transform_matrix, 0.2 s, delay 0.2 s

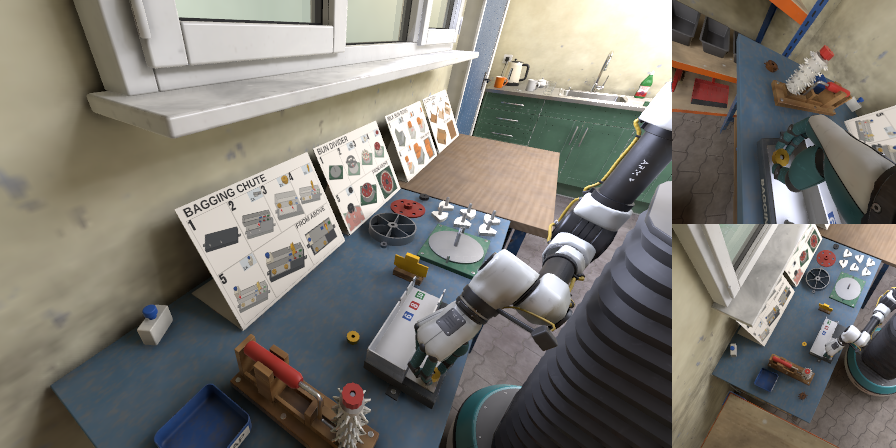R 430 -311 49, 0 0 -100, 93 -36 0, 19, tips 16 31 124, 24 65 125, 6 65 125, -10 43 56, -22 42 51. Base. Camera 798 -218 586, -59 -59 -55, -73 69 4
matrix: 0.364 0.932 -0.002 0.430 0.932 -0.364 -0.001 -0.311 -0.002 -0.002 -1.000 0.049; gripper: 0.019; thumb: 0.016 0.031 0.124; index: 0.024 0.065 0.125; middle: 0.006 0.065 0.125; ring: -0.010 0.043 0.056; little: -0.022 0.042 0.051
base: 0.000 0.000 0.000

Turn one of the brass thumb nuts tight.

matrix: -0.089 0.996 -0.001 0.430 0.996 0.089 -0.005 -0.314 -0.005 -0.002 -1.000 0.049; gripper: 0.031; thumb: 0.015 0.024 0.124; index: 0.025 0.071 0.126; middle: 0.006 0.072 0.125; ring: -0.010 0.042 0.057; little: -0.021 0.041 0.051
